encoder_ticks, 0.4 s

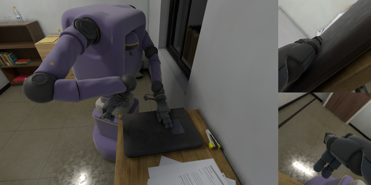R joints 45 75 -65 130 -100 107 37, 258 -394 78, 9 -3 -100, -94 -33 -7, 0, tips 44 84 67, 26 41 107, 7 41 107. L joints 51 -17 -86 46 -2 -16 53, 471 -251 -24, 24 -35 -90, -52 74 -43, 25, tips 47 -89 63, 26 -130 85, 7 -130 85. Torso joints 310. Camera 551 -752 569, -31 73 -61, 93 38 -3
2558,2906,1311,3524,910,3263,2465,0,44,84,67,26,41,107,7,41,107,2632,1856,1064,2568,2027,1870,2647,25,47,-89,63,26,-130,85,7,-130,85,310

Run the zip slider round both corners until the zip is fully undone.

2694,2803,1125,3489,934,3258,2488,0,44,84,67,26,41,107,7,41,107,2638,1849,1042,2545,2053,1866,2641,10,46,-89,63,26,-121,94,7,-121,94,309
